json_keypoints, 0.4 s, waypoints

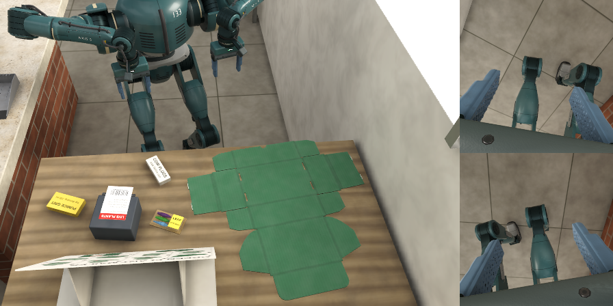R 352 -169 149, 0 0 -100, 0 -100 0, 80. L 353 168 147, -1 0 -100, 0 -100 0, 80. Base. Camera 1409 -270 1061, -58 25 -77, 38 93 2
{"right": {"points": [351.9, -169.6, 268.9, 351.4, -119.2, 149.1, 351.8, -219.0, 148.7]}, "left": {"points": [353.8, 168.4, 267.0, 352.9, 118.2, 147.0, 352.9, 218.6, 146.9]}, "base": [0.0, 0.0, 0.000]}

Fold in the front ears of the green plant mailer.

{"right": {"points": [352.4, -169.6, 268.8, 352.0, -119.2, 149.0, 352.4, -218.9, 148.6]}, "left": {"points": [353.2, 168.5, 266.8, 353.2, 118.2, 146.8, 353.2, 218.6, 146.8]}, "base": [47.0, -5.8, 0.042]}
